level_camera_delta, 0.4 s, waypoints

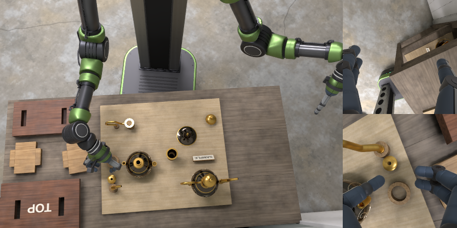R -232 1319 128, 2 90 -44, -97 13 22, 46, tips 0 -32 130, 12 31 130, -12 31 130. L 649 1225 420, 11 99 -6, -49 0 -87, 126, tips 0 75 145, 12 -74 147, -12 -74 147. Base. Camera 1388, 3 96 27, 100 -3 0

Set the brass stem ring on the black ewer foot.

R524535469540485507501t500499501i500500500m500500500 L500501500 B500500500
